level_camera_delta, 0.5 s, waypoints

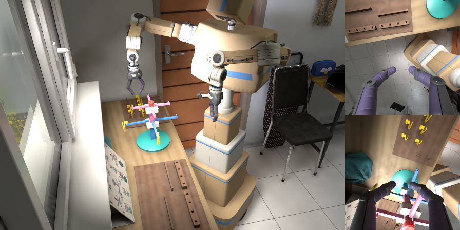R -223 880 1532, 1 100 0, 87 -1 50, 30, tips 0 -23 146, 0 23 146. L 197 828 1189, -1 100 0, -11 0 99, 27, tips 0 22 146, 0 -22 147. Base. Camera 1177, 0 57 82, 100 1 0

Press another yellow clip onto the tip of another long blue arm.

R444567610501602501501t500499500 L500500500500500500501t500500500i500500500 B500500500
